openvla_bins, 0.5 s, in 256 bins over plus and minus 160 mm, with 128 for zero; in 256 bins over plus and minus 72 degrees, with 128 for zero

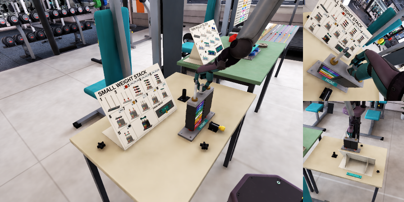R 236 -65 812, 2 80 61, -79 -36 50, 6, tips 14 35 124, 23 57 125, 6 56 126, -10 43 55, -22 42 51. Base. Camera 640, -5 -83 -56

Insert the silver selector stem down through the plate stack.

129 133 131 128 128 128 0 128 128 128 128 128 128 128 127 127 128 128 128 128 128 128 128 128 128
